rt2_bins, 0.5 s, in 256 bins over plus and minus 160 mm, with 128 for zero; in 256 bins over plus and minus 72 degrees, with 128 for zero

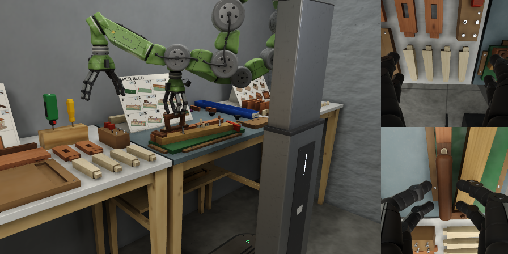R 370 202 135, 1 1 -100, -100 0 -1, 35, tips 18 -25 146, 18 26 147, -18 26 147, -18 -25 147. L 410 528 243, 0 0 -100, 0 -100 0, 126, tips 18 74 147, 18 -74 147, -18 -74 147, -18 74 147. Base. Camera -639 1063 436, 70 -66 -27, -69 -73 1

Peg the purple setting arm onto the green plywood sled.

0 127 128 144 128 128 128 184 128 128 128 128 128 128 128 128 128 128 128 128 128 128 128 128 128 128 0 128 128 128 128 128 128 128 128 128 128 128 128 128 128 128
